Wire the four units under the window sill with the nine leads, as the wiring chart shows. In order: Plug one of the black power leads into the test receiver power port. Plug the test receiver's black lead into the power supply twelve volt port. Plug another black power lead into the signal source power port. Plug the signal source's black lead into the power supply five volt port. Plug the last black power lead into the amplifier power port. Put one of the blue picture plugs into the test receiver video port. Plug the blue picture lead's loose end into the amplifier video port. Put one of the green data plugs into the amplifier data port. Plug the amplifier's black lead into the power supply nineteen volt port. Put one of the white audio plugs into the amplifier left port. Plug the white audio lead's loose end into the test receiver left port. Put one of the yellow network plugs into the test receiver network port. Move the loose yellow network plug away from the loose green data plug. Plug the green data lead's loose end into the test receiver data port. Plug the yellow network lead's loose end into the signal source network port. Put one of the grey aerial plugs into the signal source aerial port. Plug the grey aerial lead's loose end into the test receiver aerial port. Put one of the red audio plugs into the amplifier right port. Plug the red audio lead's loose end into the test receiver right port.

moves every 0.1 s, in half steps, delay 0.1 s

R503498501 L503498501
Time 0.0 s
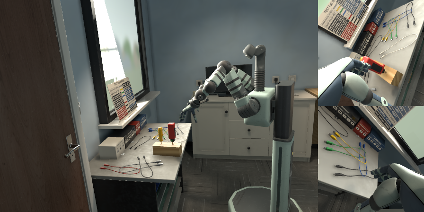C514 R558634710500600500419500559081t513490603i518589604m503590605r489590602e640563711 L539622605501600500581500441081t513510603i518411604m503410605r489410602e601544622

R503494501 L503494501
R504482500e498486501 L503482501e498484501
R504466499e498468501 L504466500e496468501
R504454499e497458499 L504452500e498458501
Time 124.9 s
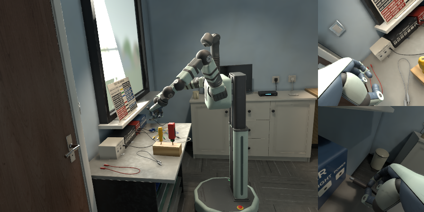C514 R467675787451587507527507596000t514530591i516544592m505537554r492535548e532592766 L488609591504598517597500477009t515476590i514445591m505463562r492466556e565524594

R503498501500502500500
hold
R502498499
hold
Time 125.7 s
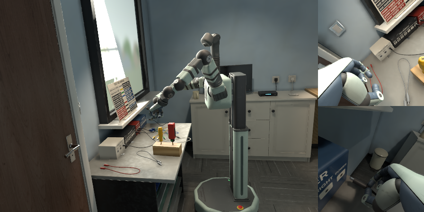C514 R465675787453588509531507595000t514530591i516544592m505537554r492535548e530594761 L488609591504598517597500477009t515476590i514445591m505463562r492466556e565524594

R486498501
hold
hold
hold
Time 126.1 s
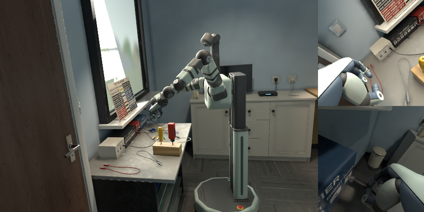C514 R463676787454588510534507594000t514530591i516544592m505537554r492535548e529596757 L488609591504598517597500477009t515476590i514445591m505463562r492466556e565524594

hold
hold
hold
R504498499
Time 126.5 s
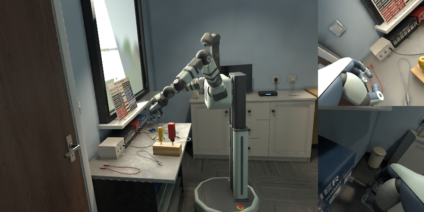C514 R463676788454588510534507594000t514530591i516544592m505537554r492535548e529596757 L488609591504598517597500477009t515476590i514445591m505463562r492466556e565524594

hold
hold
hold
R503498501497498499500
R501498504497496499500
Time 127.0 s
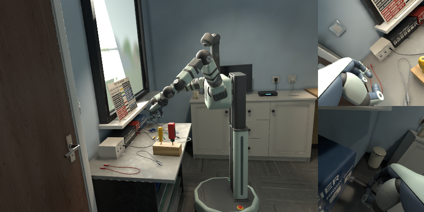C514 R463676787454588509533507594000t514530591i516544592m505537554r492535548e529596757 L488609591504598517597500477009t515476590i514445591m505463562r492466556e565524594

R500498504499496498500
R497498503
R496500501500498500500
R496498501
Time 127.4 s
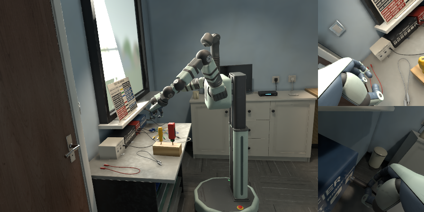C514 R462676788455589508531508595000t514530591i516544592m505537554r492535548e529596757 L488609591504598517597500477009t515476590i514445591m505463562r492466556e565524594

Ri501495497
Rt502506497i501494496
Rt502507497i501493496m500501499r500500499
Rt502508497r500501499
